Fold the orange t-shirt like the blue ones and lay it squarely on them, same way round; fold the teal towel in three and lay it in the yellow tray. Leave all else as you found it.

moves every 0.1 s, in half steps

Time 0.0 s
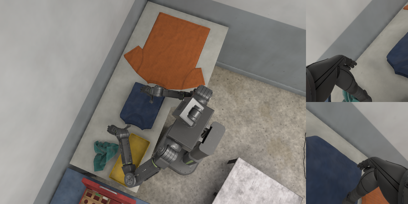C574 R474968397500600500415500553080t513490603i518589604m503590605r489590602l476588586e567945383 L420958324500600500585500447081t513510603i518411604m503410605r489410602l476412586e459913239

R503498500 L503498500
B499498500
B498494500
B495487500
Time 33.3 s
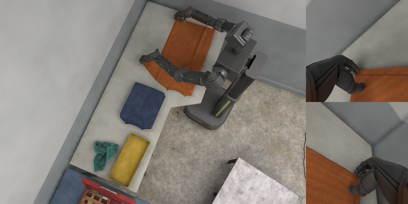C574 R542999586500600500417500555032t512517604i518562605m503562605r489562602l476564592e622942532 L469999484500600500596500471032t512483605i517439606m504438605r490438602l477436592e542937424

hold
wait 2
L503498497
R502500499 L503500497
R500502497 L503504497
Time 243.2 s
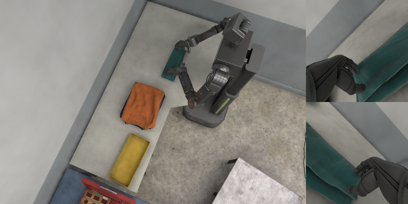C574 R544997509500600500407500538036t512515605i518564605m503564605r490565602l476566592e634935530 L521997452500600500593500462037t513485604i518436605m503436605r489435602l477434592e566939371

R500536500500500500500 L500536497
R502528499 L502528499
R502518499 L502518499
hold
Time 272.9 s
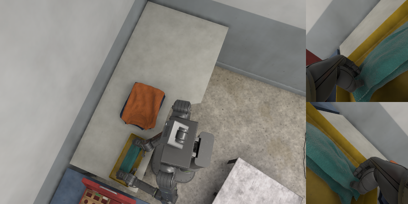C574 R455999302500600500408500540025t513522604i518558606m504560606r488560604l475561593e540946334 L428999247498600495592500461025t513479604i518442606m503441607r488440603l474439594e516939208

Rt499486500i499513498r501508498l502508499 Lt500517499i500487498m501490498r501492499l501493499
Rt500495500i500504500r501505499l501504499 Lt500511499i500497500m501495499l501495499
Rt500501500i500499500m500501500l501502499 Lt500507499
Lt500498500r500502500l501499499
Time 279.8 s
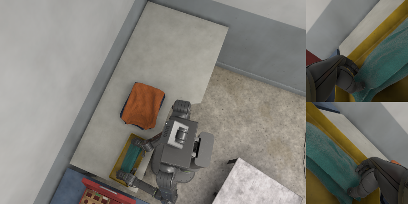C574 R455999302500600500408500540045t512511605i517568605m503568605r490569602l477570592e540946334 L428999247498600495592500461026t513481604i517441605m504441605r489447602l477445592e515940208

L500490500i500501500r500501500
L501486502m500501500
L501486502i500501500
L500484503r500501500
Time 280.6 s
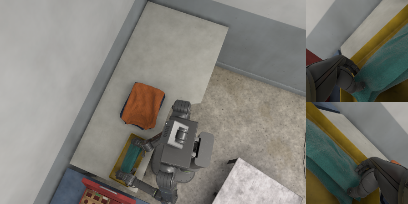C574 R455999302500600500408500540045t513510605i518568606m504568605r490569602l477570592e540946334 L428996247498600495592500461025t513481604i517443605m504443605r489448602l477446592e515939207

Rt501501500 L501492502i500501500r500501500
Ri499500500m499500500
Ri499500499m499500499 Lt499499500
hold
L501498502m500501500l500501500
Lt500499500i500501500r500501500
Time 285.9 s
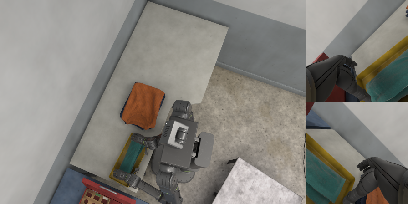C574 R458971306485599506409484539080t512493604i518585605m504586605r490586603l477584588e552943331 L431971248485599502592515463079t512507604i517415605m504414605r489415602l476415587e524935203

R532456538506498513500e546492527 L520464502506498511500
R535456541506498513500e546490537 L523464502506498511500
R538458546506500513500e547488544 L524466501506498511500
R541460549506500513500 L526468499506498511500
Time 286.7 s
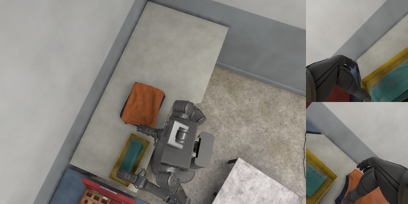C574 R470958321470595511412468536080t512493604i518585605m504586605r490586603l477584588e569938345 L438960248473596509590528467079t512507604i517415605m504414605r489415602l476415587e536930202

R540478548506500511500 L523482499505498509500
R532482536504500507500 L518488500504498507500
R519490523
R510496512501500502500
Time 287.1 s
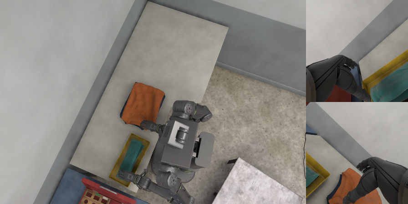C574 R476954328466593513414463535080t512493604i518585605m504586605r490586603l477584588e578933349 L442958248469594511589533468079t512507604i517415605m504414605r489415602l476415587e542928202

hold
L500500500
hold
hold
hold
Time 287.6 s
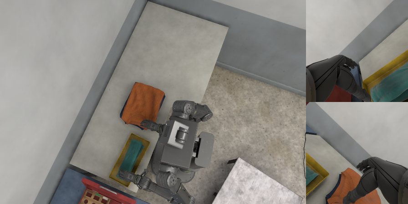C574 R476954329465593513414463535080t512493604i518585605m504586605r490586603l477584588e578932350 L442958248469594511589533468079t512507604i517415605m504414605r489415602l476415587e542928202

R498500501
L498502501
hold
R498500501
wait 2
L499504506500500497500t500494500i500505500m500506500r500505500l500502501
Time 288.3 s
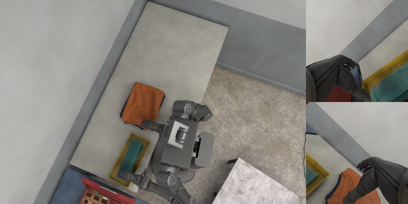C574 R476954329465593513414463535080t512493604i518585605m504586605r490586603l477584588e578932350 L441958248469594511589533468079t512507604i517415605m504414605r489415602l476415587e542928202

L497512513499502496500t500489500i500511500m500512500r500511500l501507503
L495522519498502491500t500489500i500511500m500513500r500512500l501507503
L492530525497502490500t500490499i500510499m500512500r500511500l500507503
L491536526495502488500t500489500i500511500m500512500r500512500l500508502
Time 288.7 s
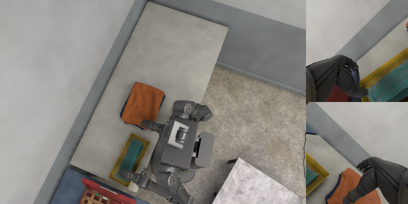C574 R476954329465593513414463535080t512493604i518585605m504586605r490586603l477584588e578932350 L441960250471595510589530467057t513496605i517426606m504426605r489426602l477421590e540930204

L492540528494502487500t500487500i500512500m500511500r500512500l500512501
L492542528494502487500t500494500i500502500m500501500r500506500
L492542528496502485500t501482497i500508499m500503499r500504500l500509500
L491542526496502485500t500499500i500503500m500503500l500502500
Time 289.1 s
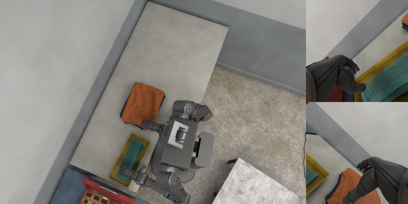C574 R476954329465593513414463535080t512493604i518585605m504586605r490586603l477584588e578932350 L440968255479598508591522466034t513482604i517436605m504435605r489437602l477434591e535934207

L491544523496502485500t501494499i500505500m500503500l500503500
L492546522494502487500t502483495i500512498m500508499
L494546521494502487500t500503500i500499500m500501500
L493544519494502487500i500497500
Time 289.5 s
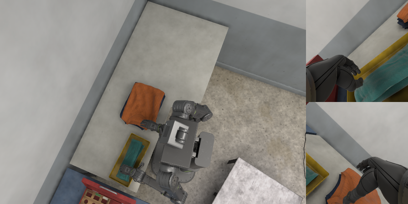C574 R476954329465593513414463535080t512493604i518585605m504586605r490586603l477584588e578932350 L439975258487599505592514464013t514470602i517446604m504442604r489439602l477437591e530938211

L493544516496502485500
L493546516495502488500t499506501
L493548514497502490500
L495550512498502491500
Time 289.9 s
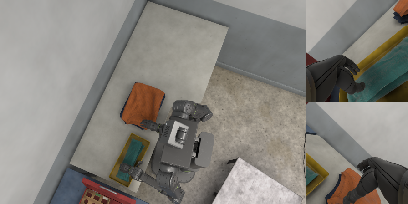C574 R476954329465593513414463535080t512493604i518585605m504586605r490586603l477584588e578932350 L438983261495600502593506463030t513482604i517440605m504440605r489439602l477437591e526940214

L495548512496502493500
L495548509496502493500
L493548511496502493500
L492548509
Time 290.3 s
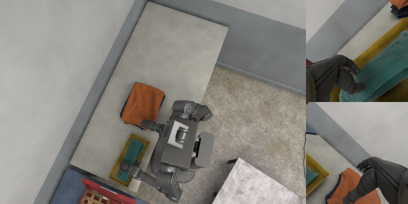C574 R476954329465593513414463535080t512493604i518585605m504586605r490586603l477584588e578932350 L437990262499600501592502462030t512482604i517440605m504440605r489439602l477437591e523942216

L491544508
L491536505
L491528505
L495518504
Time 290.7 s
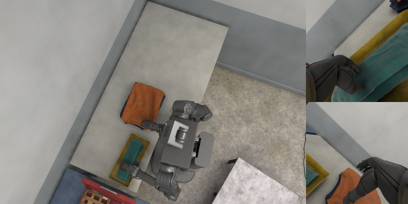C574 R476954329465593513414463535080t512493604i518585605m504586605r490586603l477584588e578932350 L435998264501600500592500461030t512482604i517440605m504440605r489439602l477437591e521943218

hold
R500500500
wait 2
L500500500
L498500501
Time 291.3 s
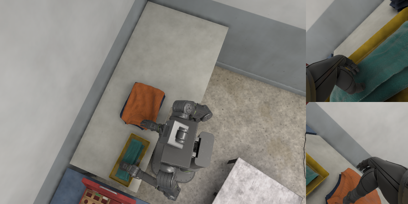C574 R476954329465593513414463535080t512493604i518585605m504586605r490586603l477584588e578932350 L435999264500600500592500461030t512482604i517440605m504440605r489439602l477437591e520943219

L496502501
L494504502
L494504502
L494504502
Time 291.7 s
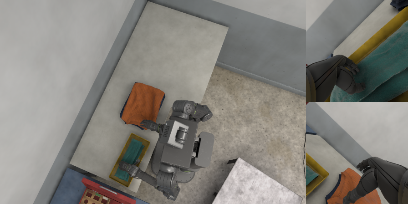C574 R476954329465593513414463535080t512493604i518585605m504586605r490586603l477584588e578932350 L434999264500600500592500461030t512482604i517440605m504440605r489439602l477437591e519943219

L494504502
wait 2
L498500501
hold
Li500500501
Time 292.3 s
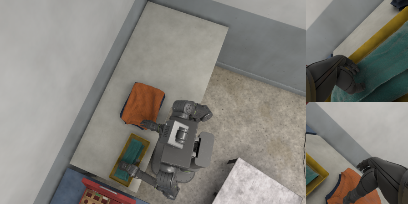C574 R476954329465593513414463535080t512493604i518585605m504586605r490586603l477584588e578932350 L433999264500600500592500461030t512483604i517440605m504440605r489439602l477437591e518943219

Lt500499501m500499501
hold
L500496500t501506501i501493500m499492501r500494500l500495500
L500486500t501513500i501485500m499485500r500489500l500488500
L500472500500500503500t501521499i501477499m499478499r500486500l500485499
L502456499t500524498i500478498m500478498r500483500l500486497
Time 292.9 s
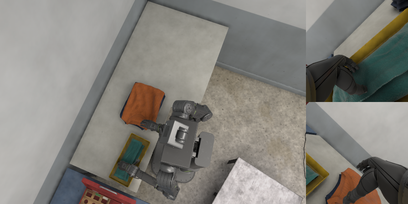C574 R476954329465593513414463535080t512493604i518585605m504586605r490586603l477584588e578932350 L433998264500600500592500461055t513493605i518426606m503426606r489429603l477426592e519943219

L502444499501500504500t500515499i499487499m501487499r500485500l500490496
L502438499501500504500t499506499i499496500m501496500l500493497
L502436499502500506500
L503436497502500506500
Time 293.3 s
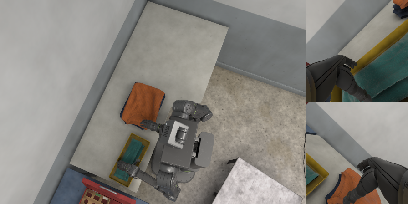C574 R476954329465593513414463535080t512493604i518585605m504586605r490586603l477584588e578932350 L433989264497600501592503461081t513507604i518413605m504414605r489414603l477416588e520942217

L503436495503500510500i500501500
L506438492505498512500
L510440487506498513500
L513442481506496516500
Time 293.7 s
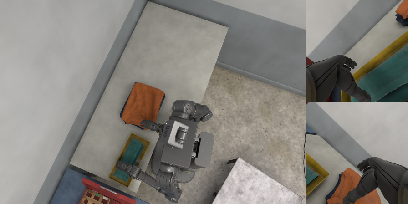C574 R476954329465593513414463535080t512493604i518585605m504586605r490586603l477584588e578932350 L434978263491600503592509462080t512507604i517415605m504414605r489414603l476415587e523941215

L515442474507496518500
L517444467507496518500
L519444463507498518500
L522446461506498516500
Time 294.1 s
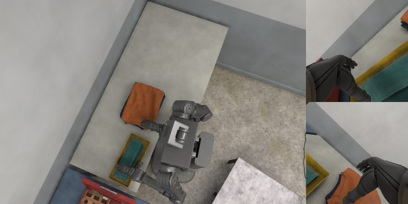C574 R476954329465593513414463535080t512493604i518585605m504586605r490586603l477584588e578932350 L436969258481598507591520465080t512507604i518414605m504414605r489414603l476415587e530938210

L522448458506498516500
L523450455506496516500
L522458458506498513500
L519466466505498512500
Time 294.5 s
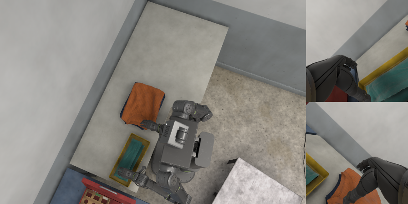C574 R476954329465593513414463535080t512493604i518585605m504586605r490586603l477584588e578932350 L440961251473596510590529467080t512507604i518414605m504414605r489414603l476415587e538931204

L514478476
L507486486
hold
hold
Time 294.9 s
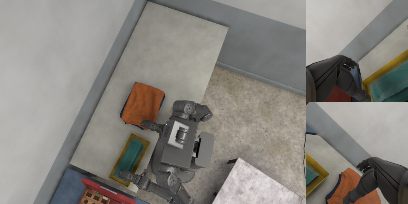C574 R476954329465593513414463535080t512493604i518585605m504586605r490586603l477584588e578932350 L441958248470595511589532468080t512507604i518414605m504414605r489414603l476415587e541928201

L498500501
L498500501501500502500
hold
hold
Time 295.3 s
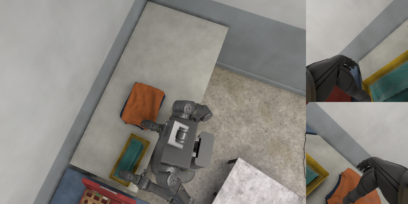C574 R476954329465593513414463535080t512493604i518585605m504586605r490586603l477584588e578932350 L441957248469594511589533468080t512507604i518414605m504414605r489414603l476415587e541928201

hold
hold
R500490500e500488500 L501490502e502492506
R500474500e500472500 L501474502e502474506
R500454500e500456500 L501454502e501458504
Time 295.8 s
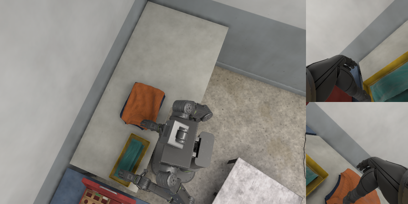C574 R476952329465593513414463535080t512493604i518585605m504586605r490586603l477584588e578931350 L441955248469594511589533468080t512507604i518414605m504414605r489414603l476415587e541927202

R500444503e502448499 L500442500e500448500
R500442503e502446499 L500442500e499446498
R500450503e501446502 L498450501e500446500
R500468500e501460502 L498468501e500462503
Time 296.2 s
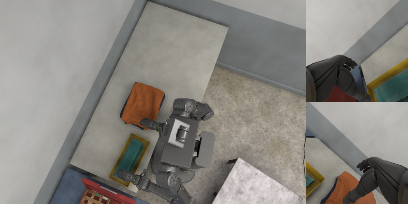C574 R476943329465593513414463535080t512493604i518585605m504586605r490586603l477584588e578922349 L441946248469594511589533468080t512507604i518414605m504414605r489414603l476415587e541918202

Re500478503 Le500480503
hold
hold
hold
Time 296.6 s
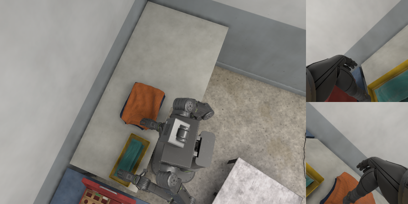C574 R476942329465593513414463535080t512493604i518585605m504586605r490586603l477584588e578920350 L441945248469594511589533468080t512507604i518414605m504414605r489414603l476415587e541916202

hold
hold
hold
L501500502
